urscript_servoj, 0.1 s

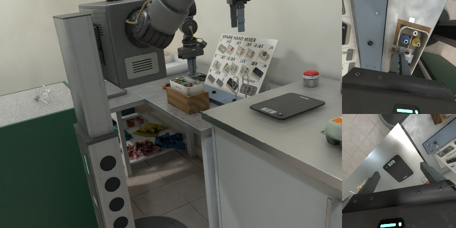R joints 152 37 -122 130 -66 42 -155, 380 -259 400, 0 0 -100, 46 89 0, 110. L joints 108 16 -113 126 -66 4 -73, 407 122 166, 0 0 -100, -100 0 0, 5. Torso joints 776. Base. Camera -366 -1213 568, 40 84 -36, 88 -47 -12
servoj([2.6541, 0.6405, -2.1346, 2.2650, -1.1555, 0.7320, -2.7052]) # right
rq_move(0) # right
servoj([1.8838, 0.2821, -1.9703, 2.1937, -1.1456, 0.0674, -1.2724]) # left
rq_move(244) # left
set_torso([0.776])
set_base([0.000, 0.000, 0.0000])

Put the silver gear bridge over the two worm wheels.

servoj([2.6533, 0.6388, -2.1337, 2.2646, -1.1545, 0.7317, -2.7035]) # right
servoj([1.8485, 0.2201, -1.9562, 2.2490, -1.1414, 0.0150, -1.1657]) # left
rq_move(255) # left
